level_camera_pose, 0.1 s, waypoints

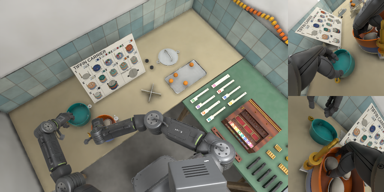R -275 1147 262, 0 100 0, -39 0 92, 35, tips 12 5 105, 12 67 106, 5 37 60, -8 34 52, -18 33 48. L -425 1095 276, 0 100 0, -41 0 -91, 32, tips 12 -17 104, 18 -62 105, 3 -62 105, -10 -62 102, -23 -63 92. Base. Camera 2026, 0 93 37, 100 0 0
R431787315500600500461500592035t500500500i500500500m500500500r500500500l500500500 L394774319500600500459500409032t500500500i500500500m500500500r500500500l500500500 B500500500

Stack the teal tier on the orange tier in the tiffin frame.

R431780316500600500461500592032t501505500i501504499m500499502r500501501l500500501 L394776320502600507469507405031 B500501499
